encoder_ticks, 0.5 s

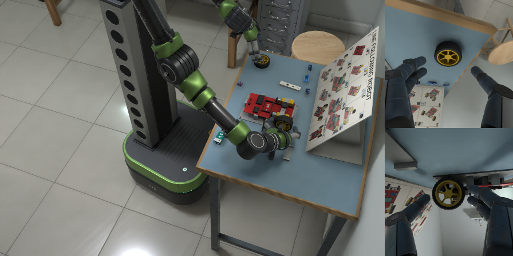R joints 7 24 41 77 -60 143, 582 -76 850, -20 84 -50, -97 -23 0, 70, tips 0 -44 146, 12 43 147, -12 42 147. L joints -29 -25 114 -43 -106 -38, 336 212 867, 38 14 -91, -35 94 0, 83, tips 0 51 146, 12 -49 147, -12 -49 147. Torso joints 726. Base. Camera 863 -981 2059, -37 48 -80, 83 55 -5
2131,2321,2512,2928,1360,3673,70,0,-44,146,12,43,147,-12,42,147,1721,1769,3347,1559,842,1614,83,0,51,146,12,-49,147,-12,-49,147,726,0,0,2048

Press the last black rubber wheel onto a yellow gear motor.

2183,2245,2782,2774,1126,3584,62,0,-41,145,12,40,147,-12,40,146,1720,1768,3348,1559,842,1615,83,0,51,146,12,-49,147,-12,-49,147,726,0,0,2048
